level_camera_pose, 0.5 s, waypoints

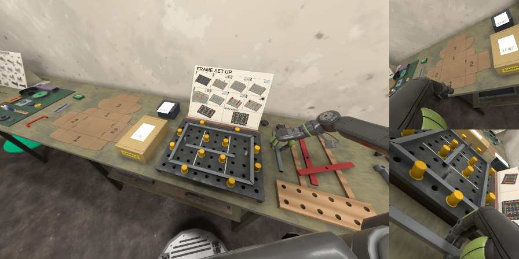R 408 520 384, -1 100 0, -96 -1 29, 10, tips 14 34 124, 24 59 125, 6 59 125, -10 43 56, -22 42 51. L -473 212 120, 0 100 0, 18 0 -98, 96, tips 15 12 123, 21 -106 124, 4 -106 125, -13 -107 122, -28 -104 102. Base. Head -10 45. Camera 1391, 0 71 71, 100 0 0
R602630346499600500404499529010t500500500i500500500m500500500r500500500l500500500 L382553280500600500518500402096t500500500i500500500m500500500r500500500l500500500 B500500500 E500500

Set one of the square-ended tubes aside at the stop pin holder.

R602636346499600500404500529000t502517494i499492497m500492496
